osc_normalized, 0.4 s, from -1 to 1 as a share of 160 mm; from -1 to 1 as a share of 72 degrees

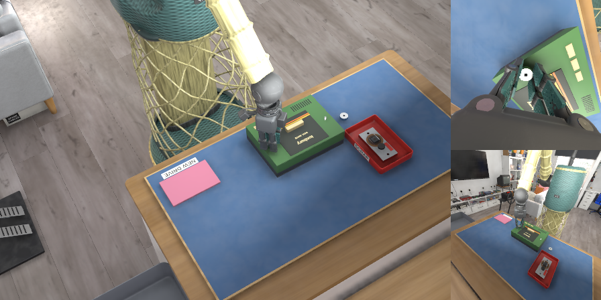R 754 -99 99, 0 1 -100, -63 77 1, 21. Camera 1656 -652 1429, -56 25 -79, 51 85 -9

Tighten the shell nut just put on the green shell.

[0.005, -0.004, 0.005, 0.005, -0.003, -0.296, 0.73]
